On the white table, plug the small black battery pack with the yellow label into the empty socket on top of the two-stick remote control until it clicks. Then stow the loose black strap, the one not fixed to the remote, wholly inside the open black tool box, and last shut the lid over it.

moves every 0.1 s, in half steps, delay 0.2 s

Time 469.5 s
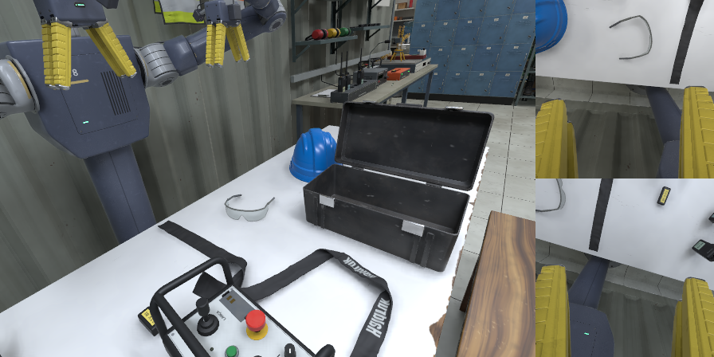C527 R416511390500600500455500411110e376471316 L473513463500600500455500411110e504479539

hold
R502502501
R508508497
R518520494500504500500e501506498
R528534490502506501500e502510496
R539548484502506501500e504516495
R548564479500508500500e505520493
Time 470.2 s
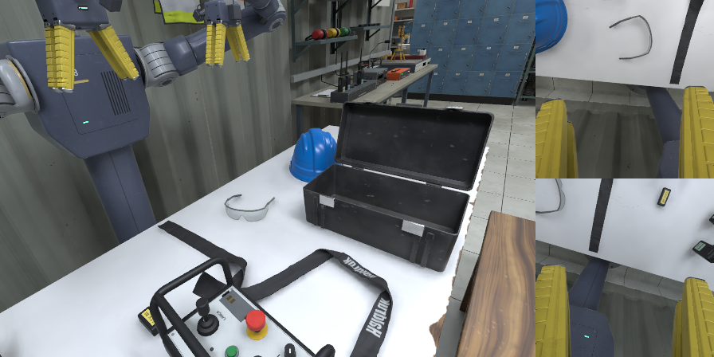C527 R419514390500600500453500412110e377472316 L473513463500600500455500411110e504479539

R553578472500510500500e507524494
R553592466500510500500e506528492
R551606456498510499500e504532491
R547620448497512501500e504534491
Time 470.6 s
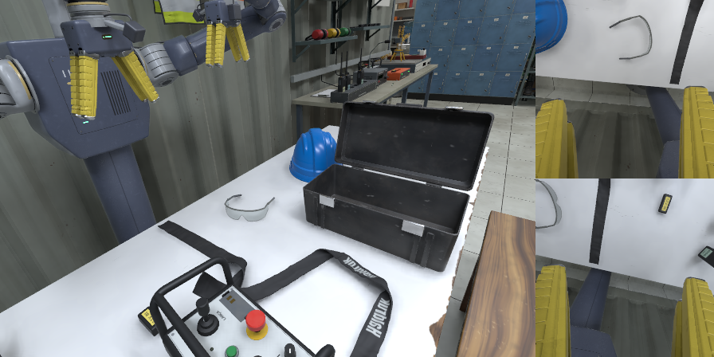C527 R429529384498600501448500415110e379477315 L473513463500600500455500411110e504479539

R539630442496512500500e504536491
R528636438494510500500e502536490
R516638435493508501500e500536489
R505636431493506501500e499534491
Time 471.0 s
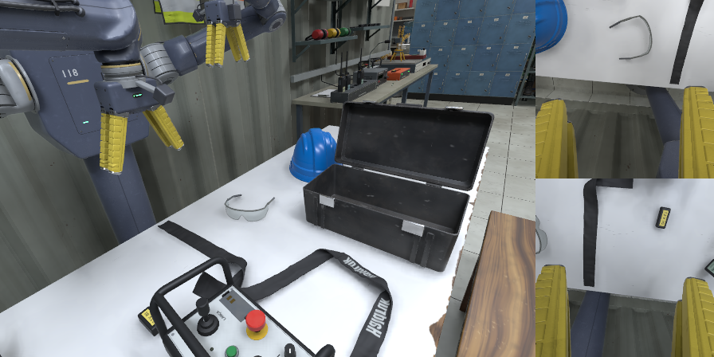C527 R438555373497600499441497419110e380485313 L473513463500600500455500411110e504479539

R492634430493504501500e497534490
R482624434493504501500e497532492
R475612440493502501500e497528492
R471598445493500501500e496524494
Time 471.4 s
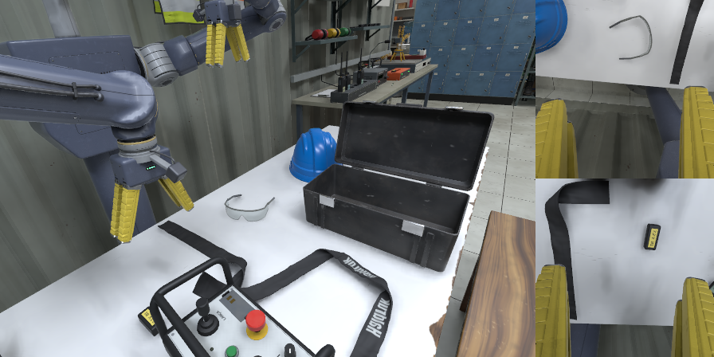C527 R438584359494600495438492422110e380493311 L472513463500600500455500411110e504479539

R468582452495500502500e496520494
R470564462495500502500e497516497
R477548471e499512497
R486528481497500501500
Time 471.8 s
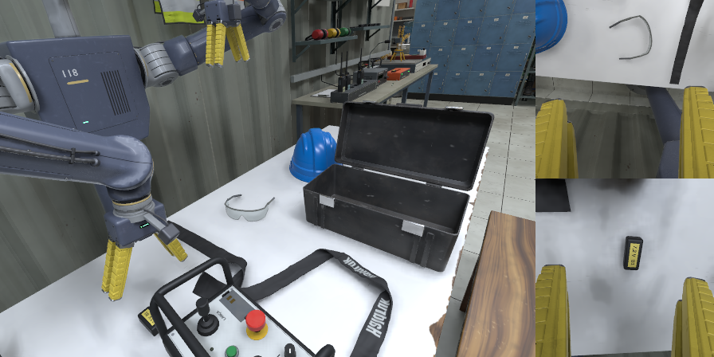C527 R431603348492599491438488423110e379497310 L473513463500600500455500411110e504479539

R493512491
hold
hold
R501502503500500500460
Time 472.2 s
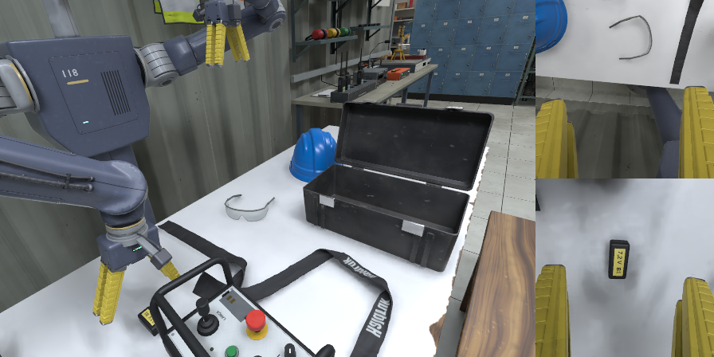C527 R429609344491599489438486423110e378498309 L473513463500600500455500411110e504479539

R501514503500500500460e497522497
R500528500500500500460e494542493
R498540499e498546495
R500544500500500500460e504540500
R502542501500498500460e501544498
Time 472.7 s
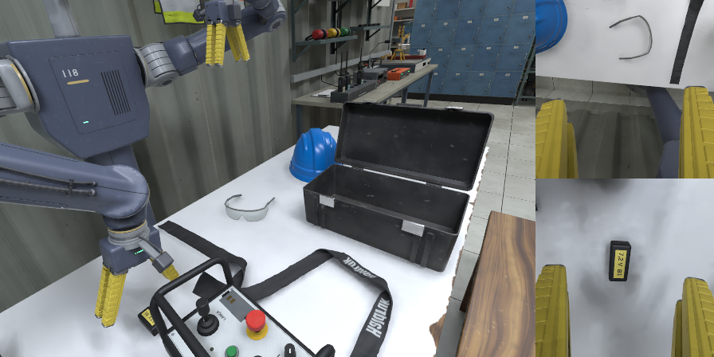C527 R429613344491599489438486423102e378505308 L472513463500600500455500411110e504479539

R502536501500498500467e493548495
R500534500
R500534500
R500530500
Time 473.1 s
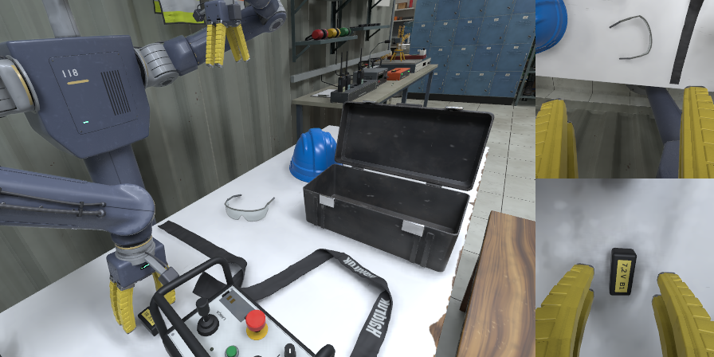C527 R429621345491599489438486423056e378514308 L472513463500600500455500411110e504479539

R500526500
R500516500
hold
hold
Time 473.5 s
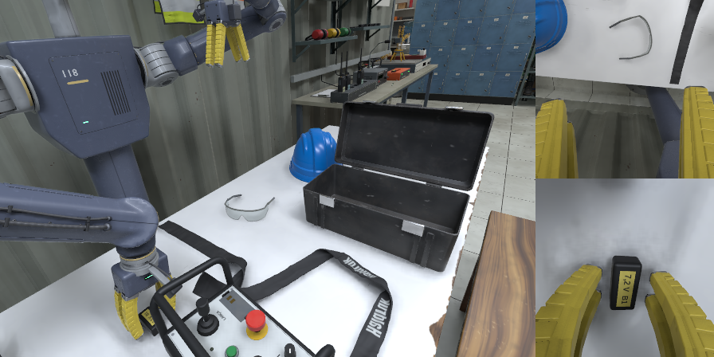C527 R429627344491599489438486423051e379518309 L472513463500600500455500411110e504479539

hold
R500498500500500500460
R500498500500500500460
R500500500500500500460
hold
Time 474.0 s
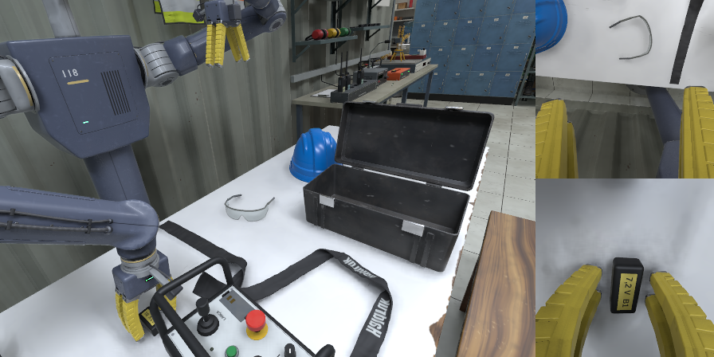C527 R429628345491599489438486423051e379518309 L473513463500600500455500411110e504479539

hold
R500500500500500500460
R500500500500500500466
hold
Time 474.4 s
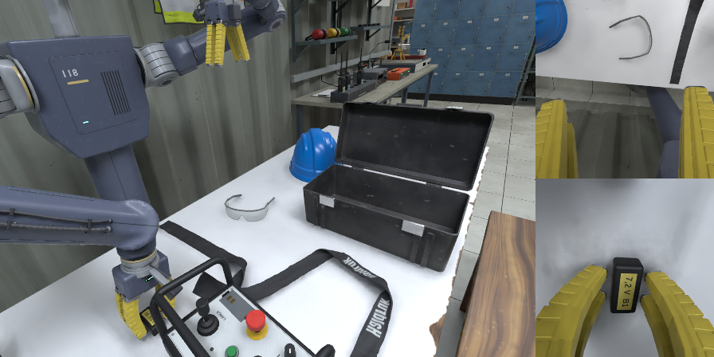C527 R429628344491599489438486423030e379518309 L473513463500600500455500411110e504479539

hold
hold
hold
R500486500
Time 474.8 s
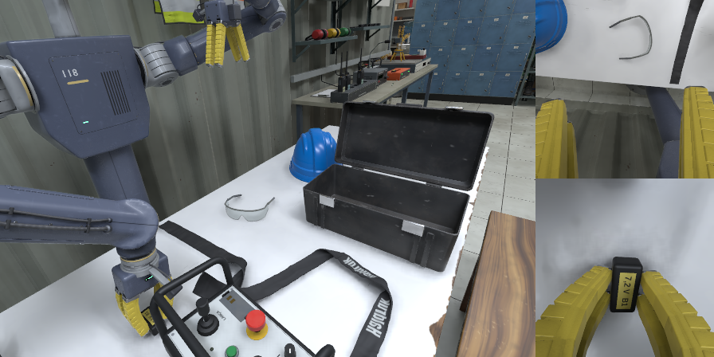C527 R429627345491599489438486423028e379518308 L472513463500600500455500411110e504479539

R500464500
R501434498
R500412500
R500398500
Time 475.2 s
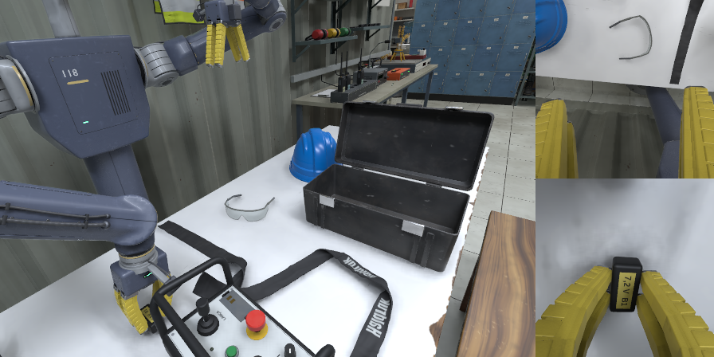C527 R429622345491599489438486423027e377512308 L473513463500600500455500411110e504479539

R500394500
R500392500
R503390499
R514392497500502500500
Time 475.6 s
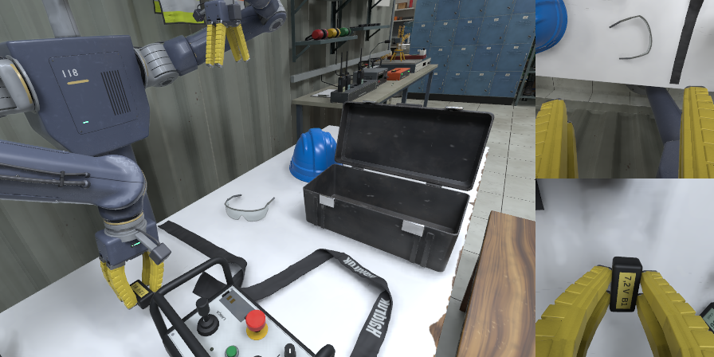C527 R429601344492599489438486422027e373497307 L473513463500600500455500411110e504479539

R528398494
R556418490499504502500
R579442487499506502500
R597470484500508500500
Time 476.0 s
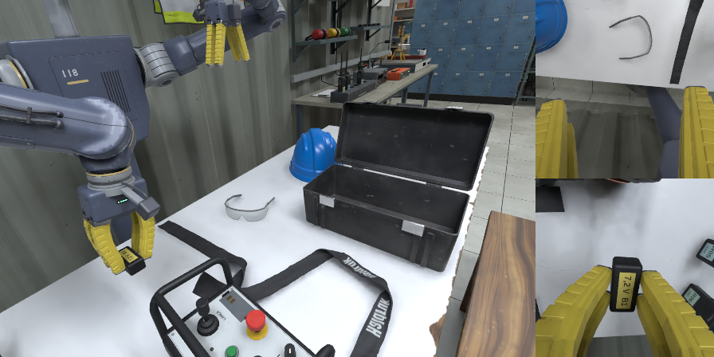C527 R433578344492599489437487423027e372483310 L472513463500600500455500411110e504479539

R605490481500508500500
R607502481498508499500
R607506481499508497500
R598504482499506497500
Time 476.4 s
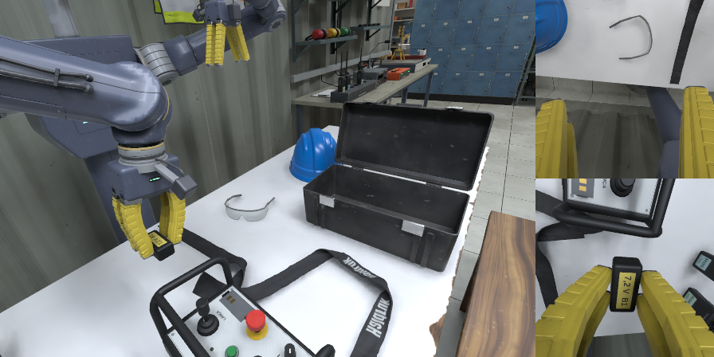C527 R454573340489599491433486427027e387483317 L472513463500600500455500411110e504479539

R587504484499506497500
R568504487
R545504490498504499500
R522502494
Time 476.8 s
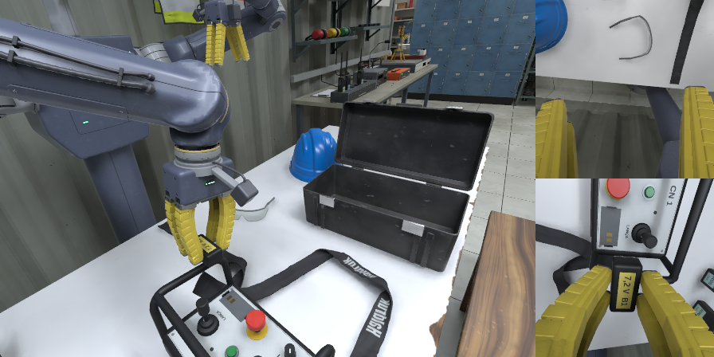C527 R474573336490599491430486430027e401488325 L473513463500600500455500411110e504479539

hold
hold
hold
R502518494
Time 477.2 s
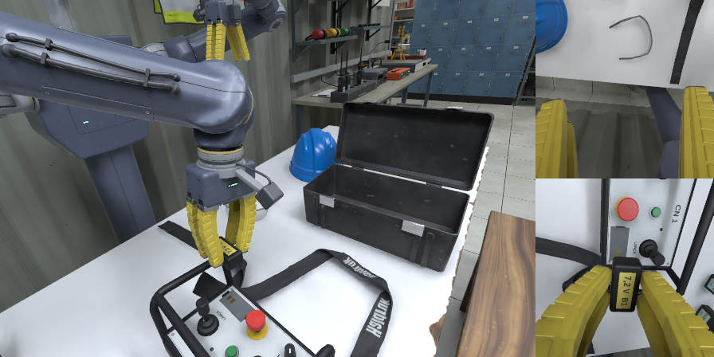C527 R478574335490599490429486431027e403489327 L473513463500600500455500411110e504479539

R506538492
R505558487
R507566488500498500500
R504568491
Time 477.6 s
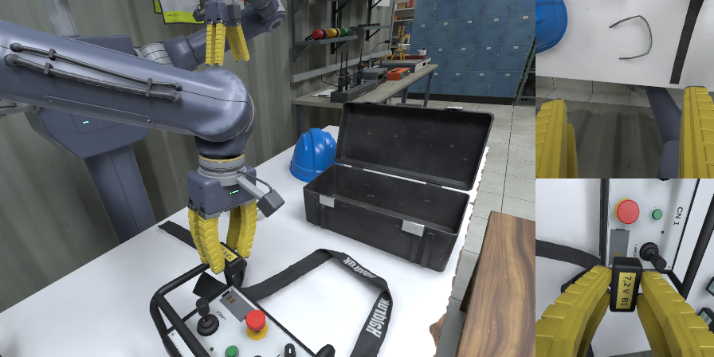C527 R478579334489599491429486431027e405493327 L473513463500600500455500411110e504479539

R502562496
R501550498
R500538500
R500528500
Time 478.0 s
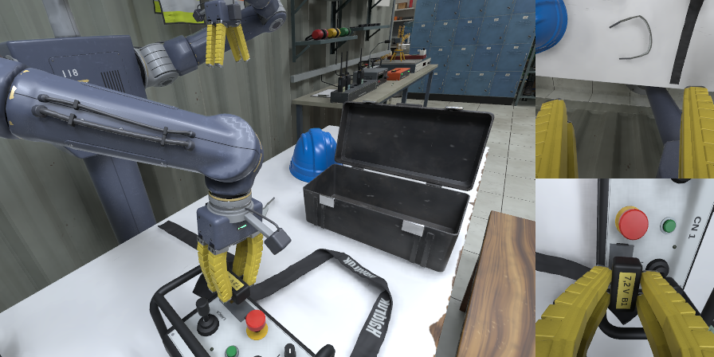C527 R479593332489599491429486431027e407503327 L473513463500600500455500411110e504479539

R498524499
R500520500
R500524500
R500528500
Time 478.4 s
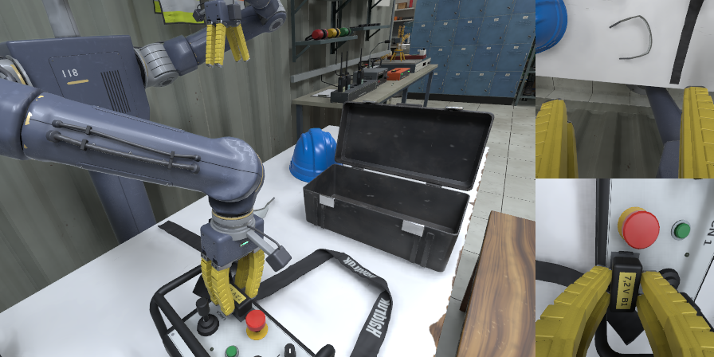C527 R479598332489599491429486431028e407506327 L472513463500600500455500411110e504479539

R497532501
R497532501500500500500
hold
hold
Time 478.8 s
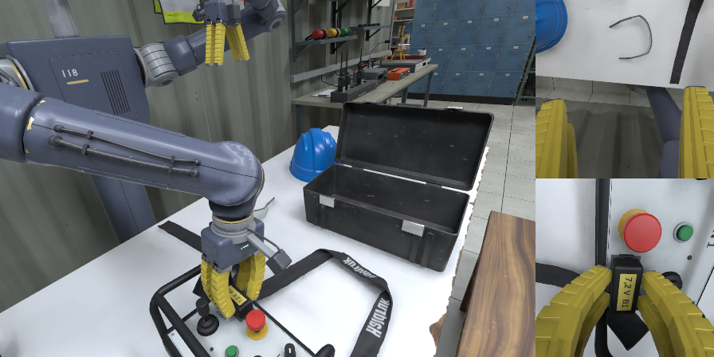C527 R479600332490599490429486431030e407507327 L472513463500600500455500411110e504479539

hold
R497530501
R497534501
R497538501
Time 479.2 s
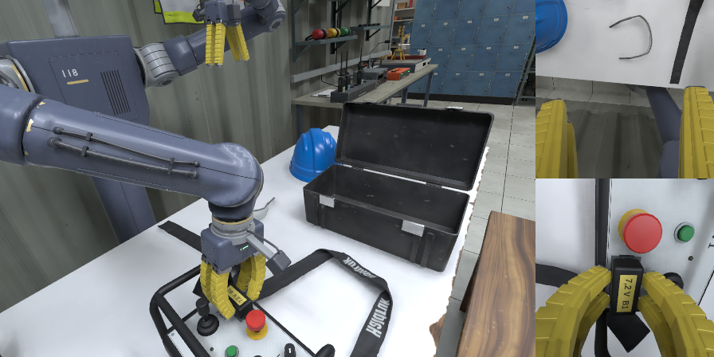C527 R479600332491599491429487431030e407507327 L472513463500600500455500411110e504479539

R497538501
R497538501
hold
hold
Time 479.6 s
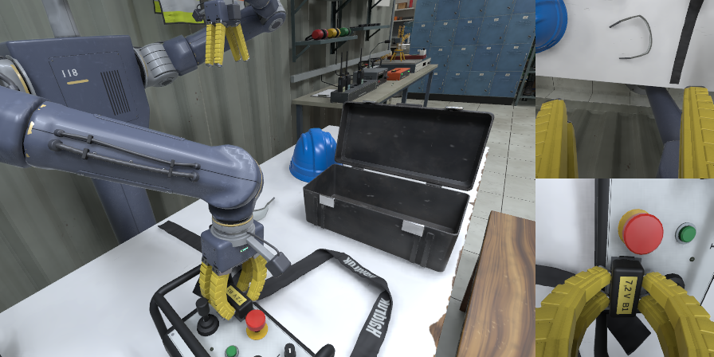C527 R479601332491599490429487431031e407507327 L472513463500600500455500411110e504479539

hold
R499520502
R499508502
R499500502
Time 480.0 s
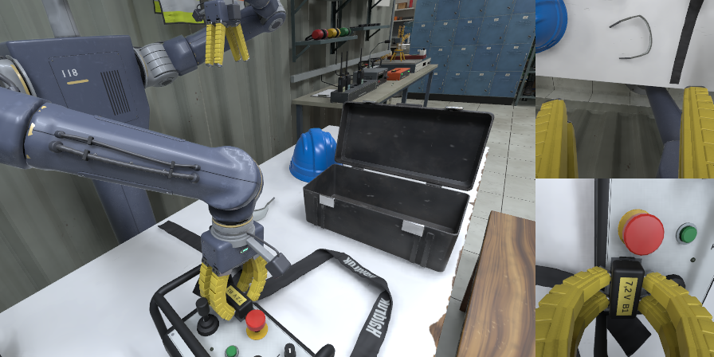C527 R479601332491599490429487431031e407507327 L472513463500600500455500411110e504479539

R497498501
R497500501
hold
hold
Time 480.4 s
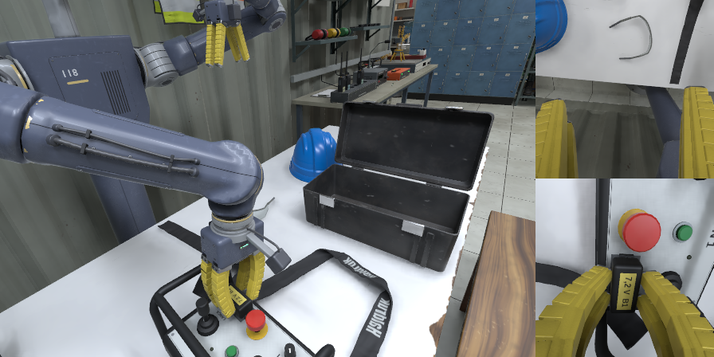C527 R479599332490599490429487431028e407506327 L473513463500600500455500411110e504479540

R500500500500500500500
hold
hold
hold
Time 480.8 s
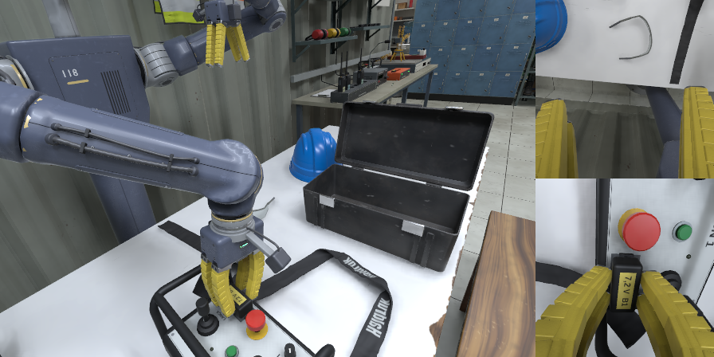C527 R479599332491599491429487431027e407506327 L473513463500600500455500411110e504479539

R500500500
hold
hold
hold
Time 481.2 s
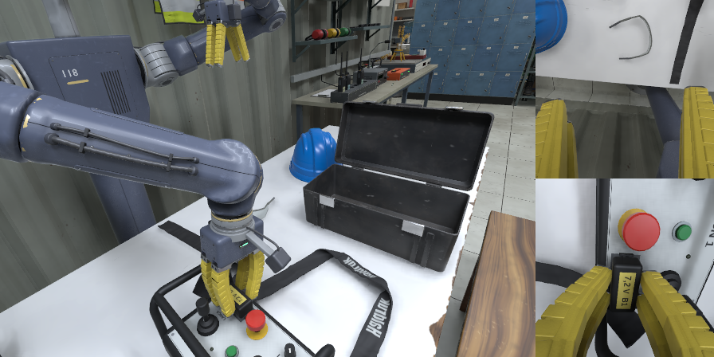C527 R479599332491599491429487431027e407506327 L473513463500600500455500411110e504479539

R500500500500500500514
hold
hold
hold
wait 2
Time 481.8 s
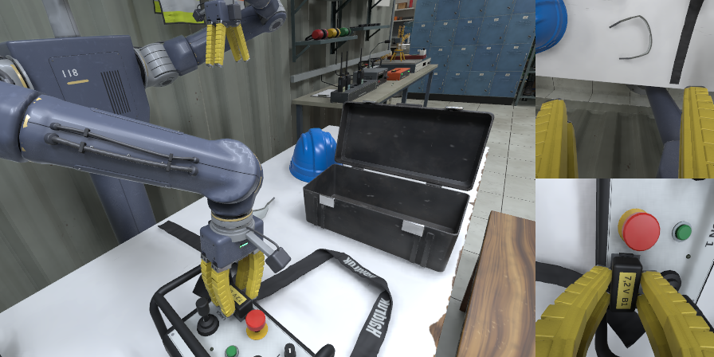C527 R479599332491599491429487431036e407506327 L473513463500600500455500411110e504479539

R500498500
R500490500503500497500
R498480499507500494500
R498474499507500492500
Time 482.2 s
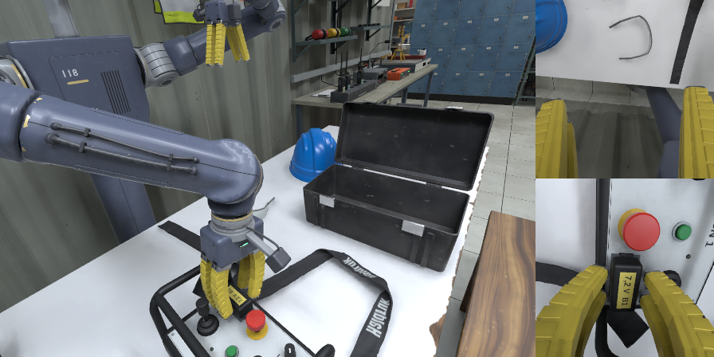C527 R479598332491599491429487431039e406505326 L473513463500600500455500411110e504479539

R500474500507500492500
R500484500
hold
hold
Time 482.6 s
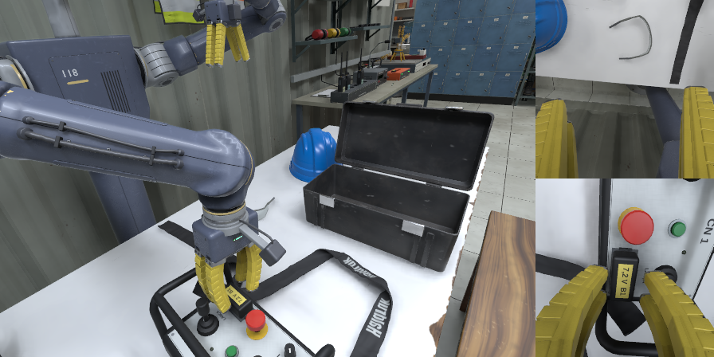C527 R479593332496600496428494430039e402503323 L473513463500600500455500411110e504479540

hold
R500500500500500500461
hold
hold
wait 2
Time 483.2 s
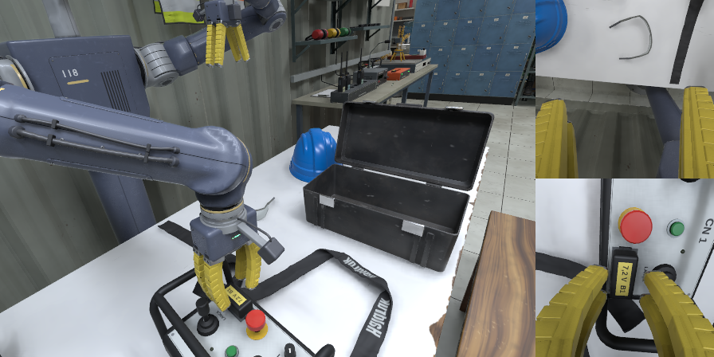C527 R479593332496600496428494430039e402503323 L473513463500600500455500411110e504479539

hold
hold
hold
R500502500
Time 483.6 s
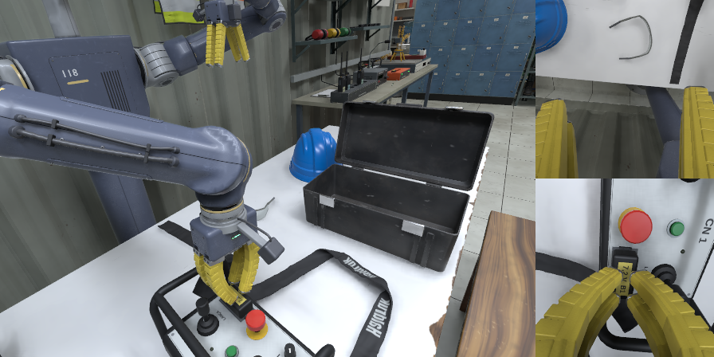C527 R479593332496600496428494430000e402503323 L473513463500600500455500411110e504479539

R500512500
R500520500
R500524500
R500522500
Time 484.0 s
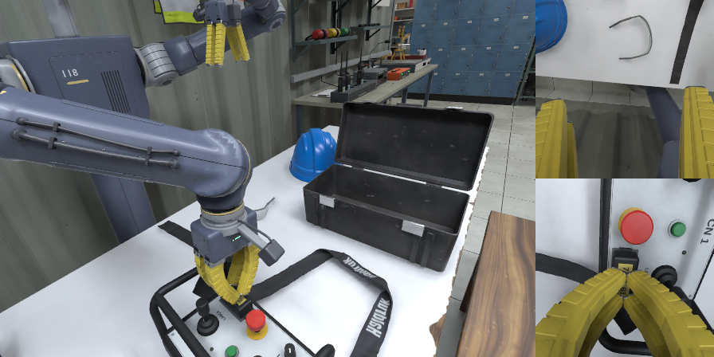C527 R479595332496600496428494430000e402505323 L473513463500600500455500411110e504479539

R500526500
R498536499
R498544499
R498550499
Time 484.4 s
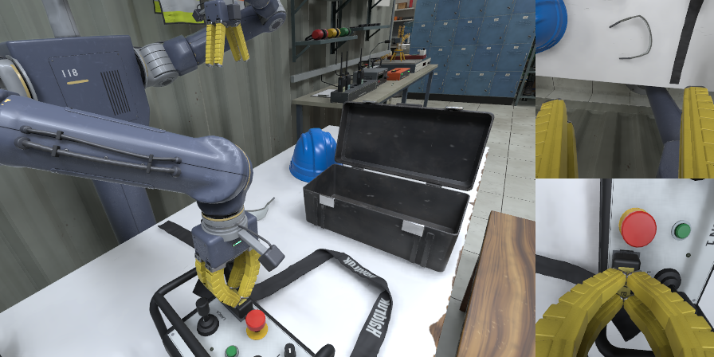C527 R479597332497600496428495430000e402506323 L472513463500600500455500411110e504479539

hold
R498544499
R498528499
R498508499
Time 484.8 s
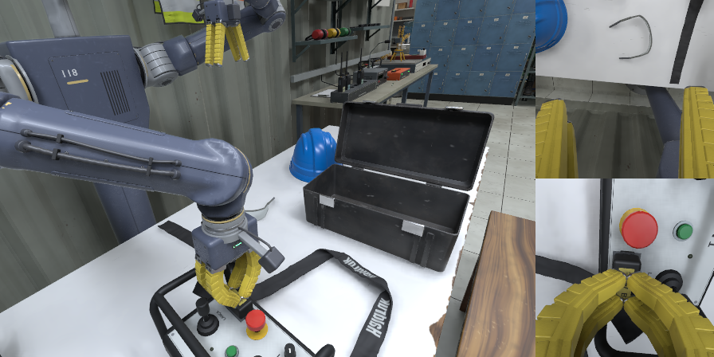C527 R479597332497600497428496430000e402506323 L472513463500600500455500411110e504479539

R498490499
R498476499
R500478500
hold
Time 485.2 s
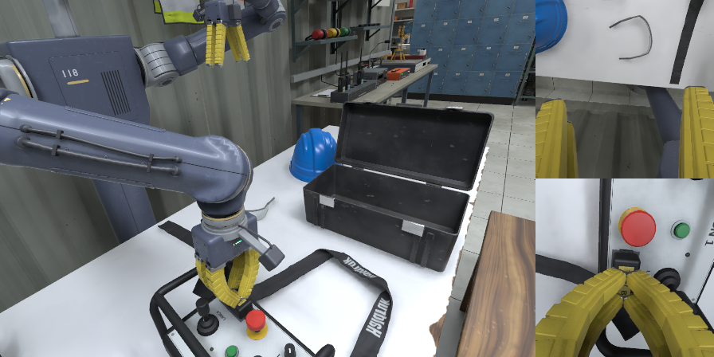C527 R479595332496600496428495430000e402504323 L473513463500600500455500411110e504479540

R500500500
hold
R500494500500500500538 L499504497500500500460
R502478501 L498516488500500500460
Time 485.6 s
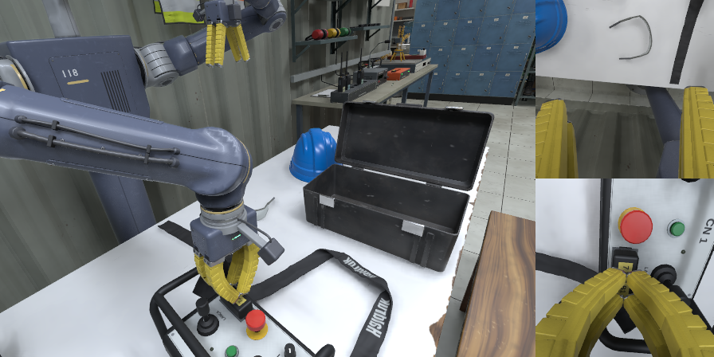C527 R479593332496600496428494430000e402503323 L473513463500600500455500411110e504479539

R502458501 L496530477500502500460
R504434502 L494550463500504500500
R501418503 L493568449500504500500
R497410501 L490578440500504500462
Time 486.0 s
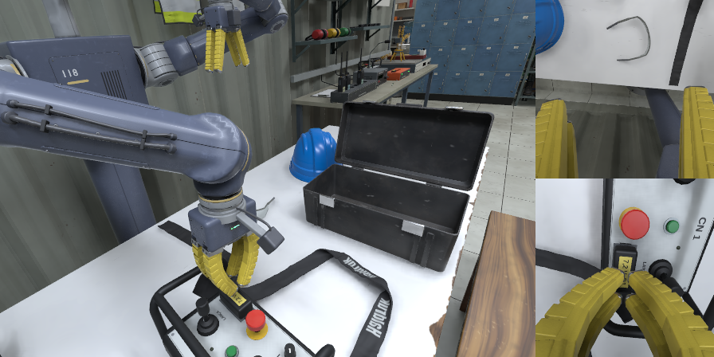C527 R479585332496600496428494430016e401498323 L472519458500600500453500412106e507481534

R489410500 L489580437498506499500
R473408498 L489584437498506499500
R457410495 L491584438498504499500
R445416491 L490584435497504501500
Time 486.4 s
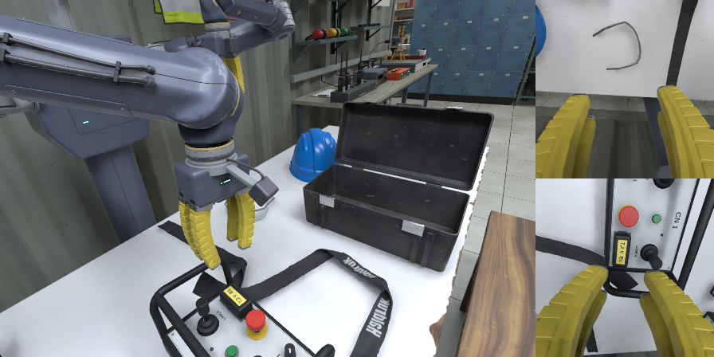C527 R477566333496600496428495430039e396485323 L469537445500600501450501413068e512489519

R445430491502500501500 L490584435497506501500
R457448493 L489584437500506500500
R471468497 L492582436498504499500
R486484498 L492584436498506499500
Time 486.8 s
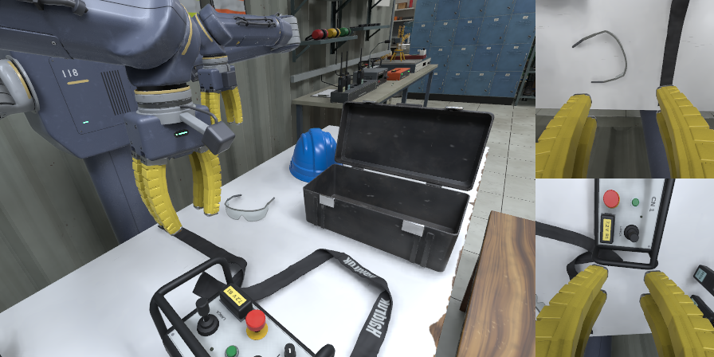C527 R466550331497600496428495430039e385474319 L467555432500600501447500415068e515500503

L492584436
L490582435498504499500
L490584435498506499500e492560436
L491584438498506499500e488560439
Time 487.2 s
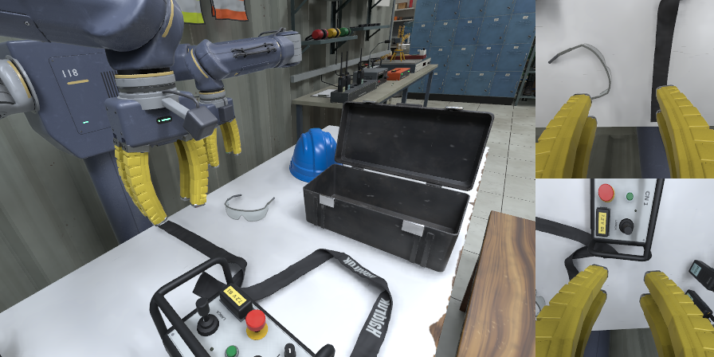C527 R464548331496600496428495430039e383473319 L464573418500600501444500417068e514511488

L492584436498504499500e486558440
L492584436498504499500e483556441
L491582438498506499500e480554444
L491576442498506499500e477550450
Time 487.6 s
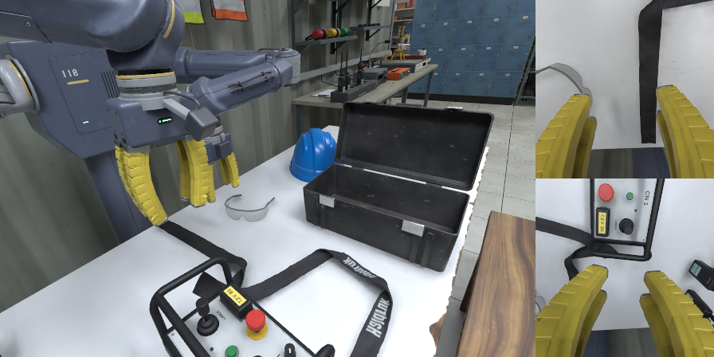C527 R464548331496600496428495430039e383473319 L462591404500600501441500419068e511523475

L493566448498504499500e479544457
L496548462e482532469
L500532474498502499500
L501514487
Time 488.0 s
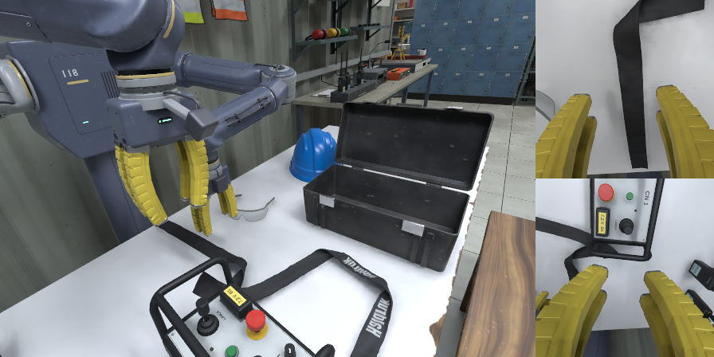C527 R464548331496600496428495430039e383473319 L460605394499600501439500421068e506532465

hold
hold
L500502500
L500518500
L500538500500498500500
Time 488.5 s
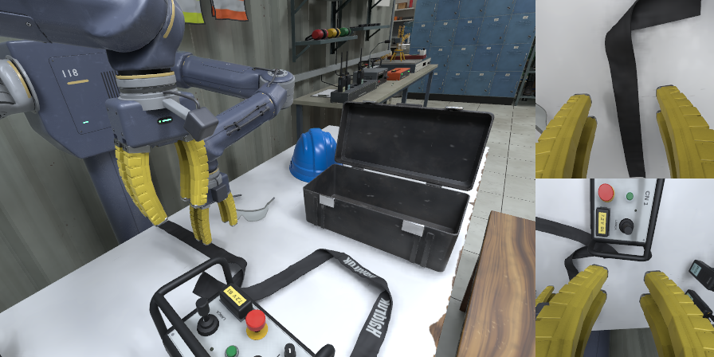C527 R464548331496600496428495430039e383473319 L460607392500600500438500422068e506534464

L502554501
L502560501500498500500
L499554502500498500500
L500542500
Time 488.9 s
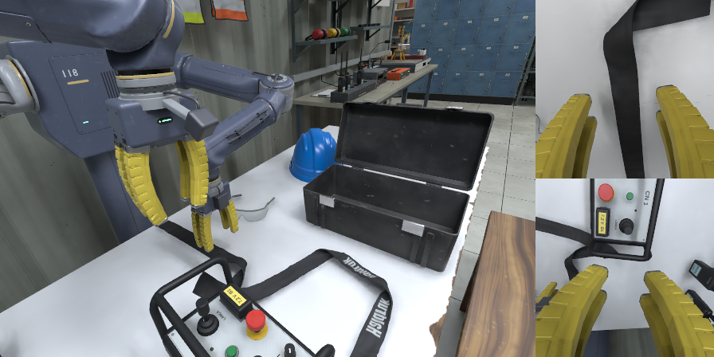C527 R464548331496600496428495430039e383473319 L460616392500600500439500421068e504540464

L500536500e492530503
L500534500
L499534502
L500528500
